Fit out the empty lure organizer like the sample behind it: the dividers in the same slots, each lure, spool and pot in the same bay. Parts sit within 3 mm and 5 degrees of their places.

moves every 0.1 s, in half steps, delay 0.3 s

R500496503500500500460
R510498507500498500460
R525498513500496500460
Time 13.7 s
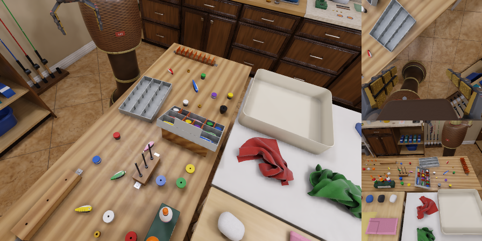C554 R399600435500600500410500456132e393459512

R553498523500490500500
R580496532500484500500
R601496541500476500460
R613496547500468500460
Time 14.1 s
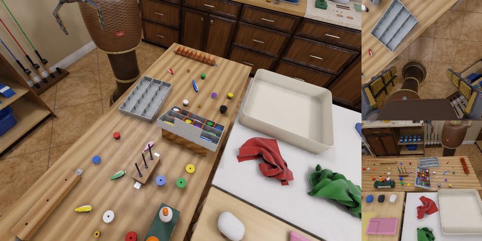C554 R402600436500600500411500455132e394459512

R616496547499462498465
R615496546500458497500
R612496545500456497500
R609496545502454499500
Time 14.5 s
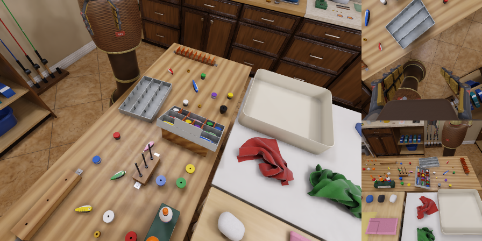C554 R423600444499600500421499439102e402458516

R608496543500452497500
R608496543500450497500
R607496542500450497500
R604496541502450499500
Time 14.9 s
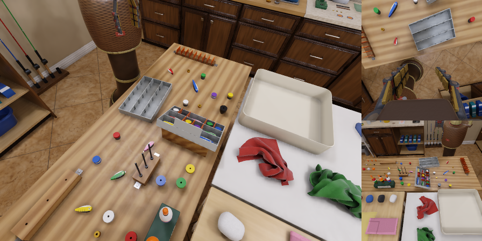C554 R446600453499600500443499418081e411458520

R593500537503454498500
R579506531502460496500
R562516526500466497500
R554528522500468497500
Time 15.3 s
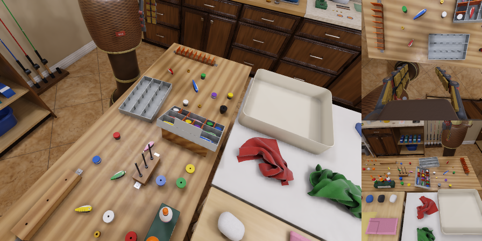C554 R465600461499600499471499404081e420459522

R549546521500468497500
R542562519500466497500
R535578516500464497500
R531592514500460500500
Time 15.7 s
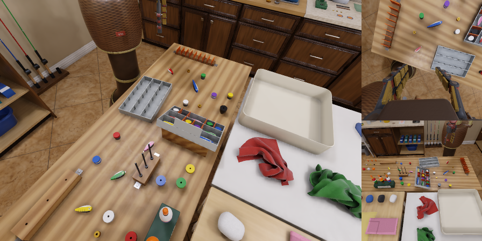C554 R481605467499600500499500400081e428462522

R524604512500460500500
R518612511499460498500
R512618509500462497500
R506620505500466497500
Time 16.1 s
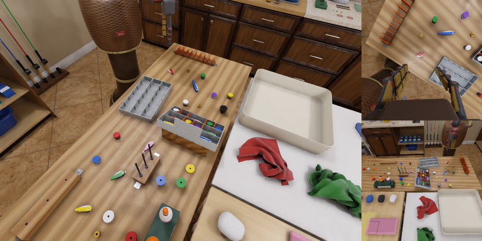C554 R489622470499600500525500403081e438471516

R502614503499474498500
R500600503499480498500
R497576502499488498500
R496550501
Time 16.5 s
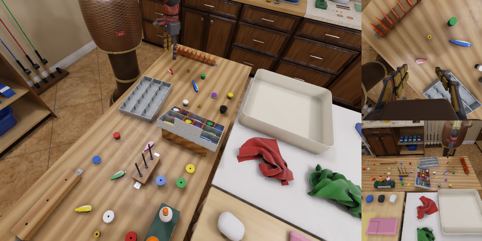C554 R492643471499600501546501411081e450486509

R496526501
hold
hold
hold
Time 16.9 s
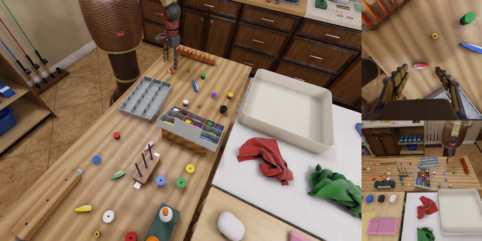C554 R493660471499600500555501416081e456498504

hold
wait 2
R497494502
R496492501
hold
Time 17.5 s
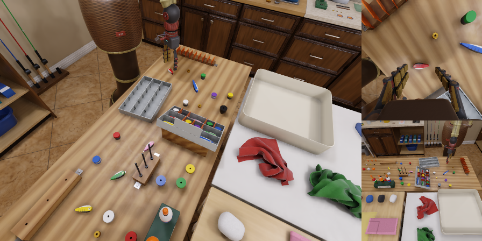C554 R493662471499600500555500416081e456500503

hold
hold
R497508502
R497520502
R497534502
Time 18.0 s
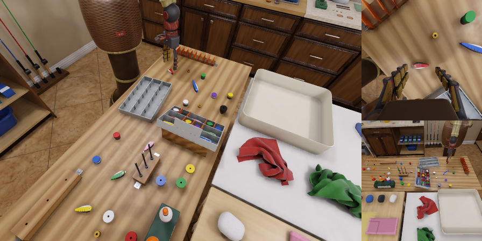C554 R493661471500600500555500416081e456499503

R498536501499498498500
R498536501
R497528502
R496518501
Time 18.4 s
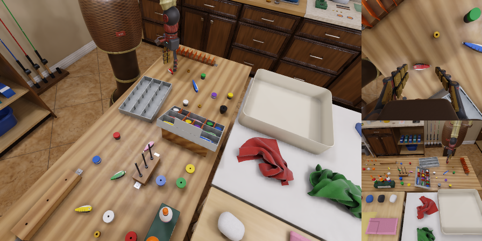C554 R492665471499600500555501416081e457502502

R496512501
hold
hold
R498496501
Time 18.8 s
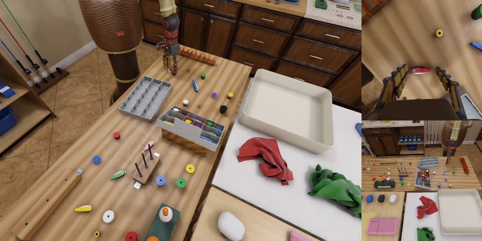C554 R493672471500600500555500417081e459508500

R498498501500500500475
hold
hold
hold
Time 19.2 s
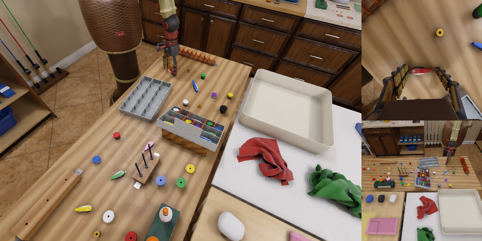C554 R492673471500600500555500417081e459508500

hold
hold
hold
hold
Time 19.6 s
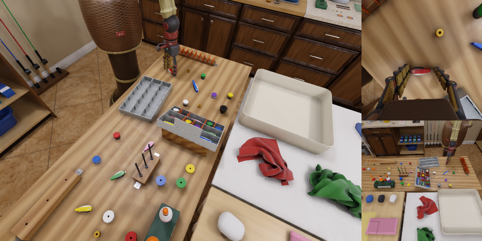C554 R493673471500600500555500417070e459509500

hold
R497496502500500500493
R497496502500500500504
hold
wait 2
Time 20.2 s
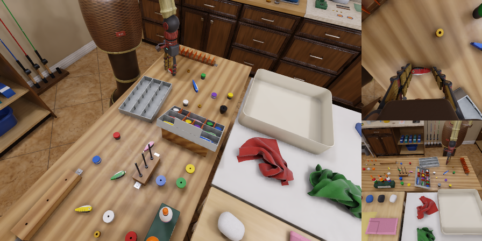C554 R493673471500600500555500417060e459509500

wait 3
R497480500
R497462500
R493442490500504500500
R487436480500508500500
R477440453500516500500
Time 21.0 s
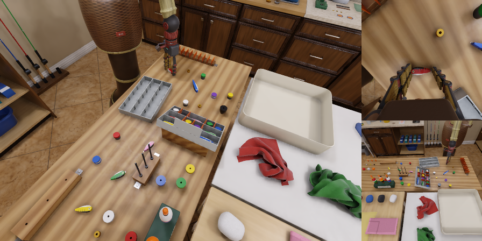C554 R492672471500600500555500417060e459508500

R464454427500522500500
R453472402500530500500
R448486391500536500500
R445492388500542500500
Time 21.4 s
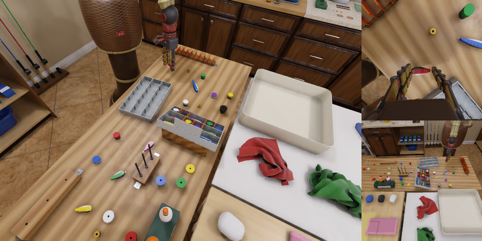C554 R490661467500600499551500414060e454499501

R445494388498544501500
R444496390498546501500
R445496388497546500500
R445496388497546500500
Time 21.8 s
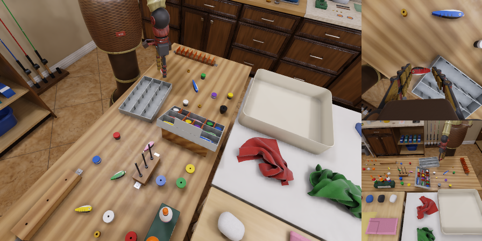C554 R481657445500600501528501404060e445500490

R444496390498544501500
R443498388498540501500
R445500388497536500500
R451508399497528500500
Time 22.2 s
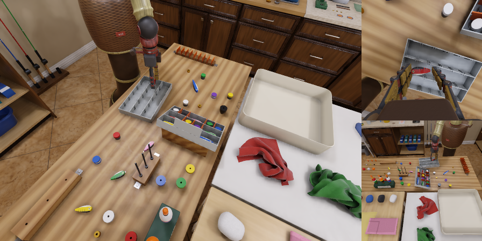C554 R471657425500600501500501400060e437506479

R459514416498520501500
R470520445498510501500
R483520470497504500500
R494512492
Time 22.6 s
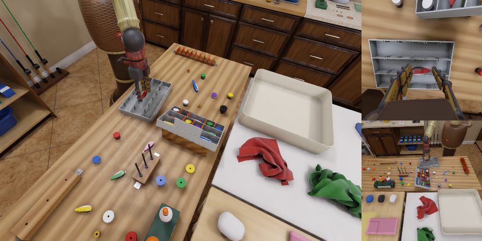C554 R461658402500600501473501404060e429515469

hold
R500496503
hold
hold
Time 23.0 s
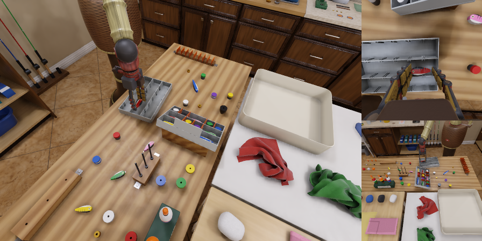C554 R455662391500600500466500406060e427522465

hold
R498510501
R498524501
R500538503
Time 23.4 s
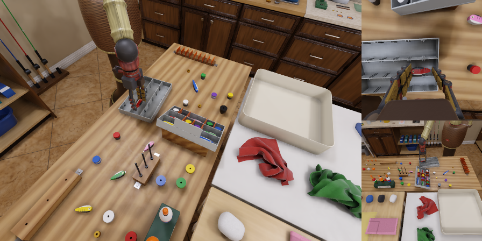C554 R455662391500600500466500406060e427523465

R500536500
R500530503500502500500
R498516501500502500510
R498506501500500500505
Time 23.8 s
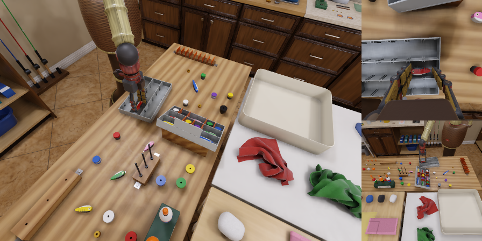C554 R456667391500600500466500406060e427527464

hold
hold
hold
hold
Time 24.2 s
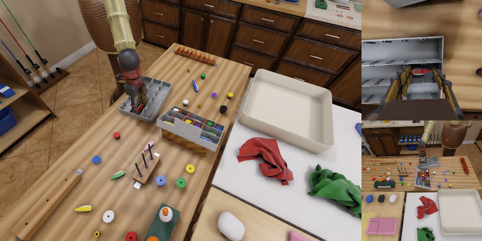C554 R456672391500600500466500406060e428531463

hold
hold
hold
R497494502494500502500
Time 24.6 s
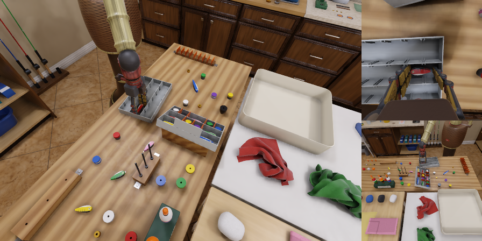C554 R456672391500600500466500406065e428531463

R498492504488500504500
R500488507480500507500
R502486509474500509500
R502484509472500509500
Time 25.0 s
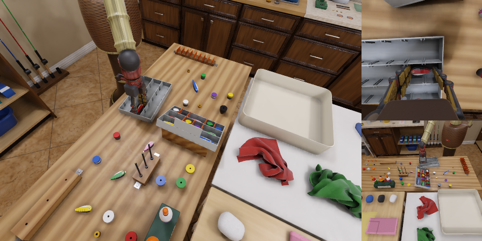C554 R456672391499600499466499406065e428530463

R499484506474500509500
R499490498482500506500
R496494488
R493498488
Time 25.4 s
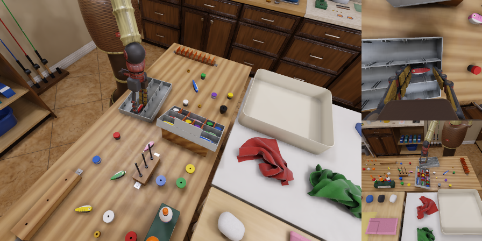C554 R456670392494598483466482408065e431524468

R494496489
R493496498
R496496501
hold
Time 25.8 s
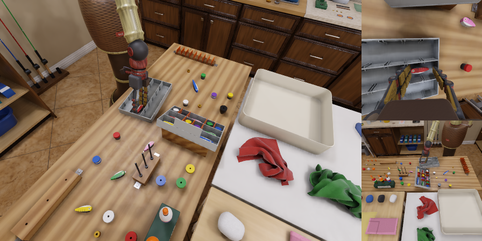C554 R456669391491596475467474409065e432523470

hold
hold
R498480501502500499500
R498460504
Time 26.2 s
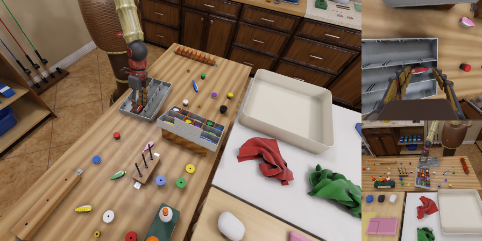C554 R455669390491597475467474409065e432523470

R498442501506500498500
R499440506510500497480
R508438504516498495500
R522438506520498493500
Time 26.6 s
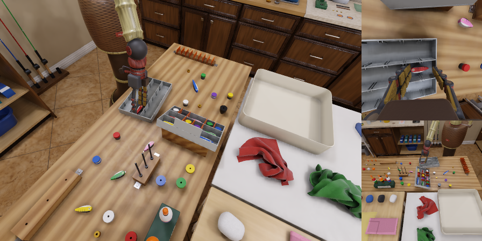C554 R455668390491597476467475409065e432520470

R550444513524496492500
R579456521526494491500
R606474527521490494500
R623486530514488495500
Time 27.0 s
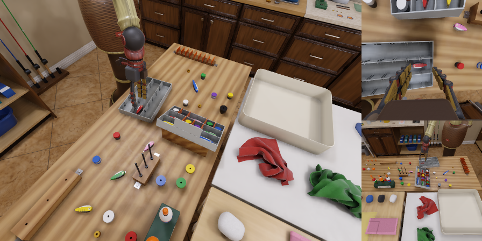C554 R457654391495599485467484407060e430513471

R633496532506486498500
R630496532502484499500
R619500531500486500500
R604504524500488497500
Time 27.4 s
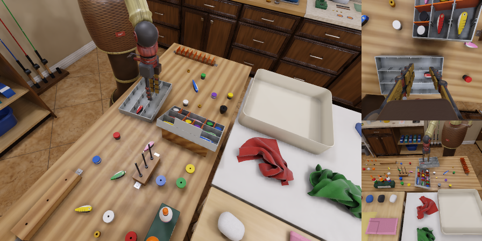C554 R477649396499600499472499404045e437516471

R583516520500492497500
R565524516500494497500
R545536513499496498500
R536544511499496498500
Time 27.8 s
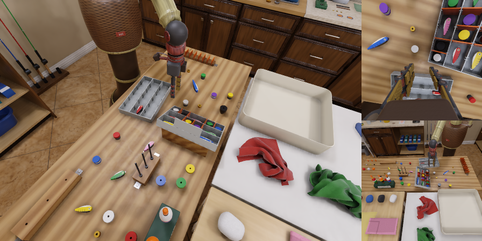C554 R502649401499600500482500402045e450524475

R519544508
R508536504
R500516500
R497502502
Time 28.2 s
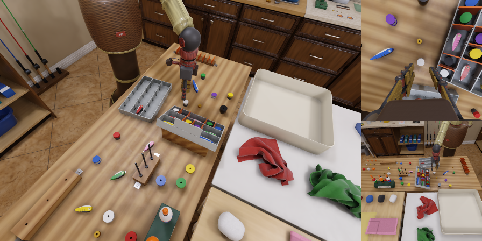C554 R513657404499600500485500401045e457535476

hold
R495496504
hold
R498504501
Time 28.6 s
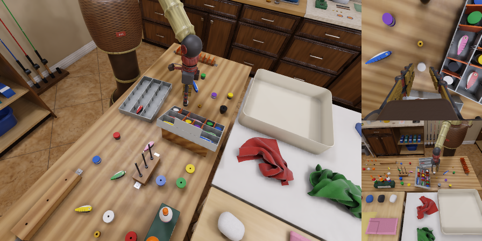C554 R515662404500600500486500401045e458540476

R500514503
R500526503
R498530501
R497526502
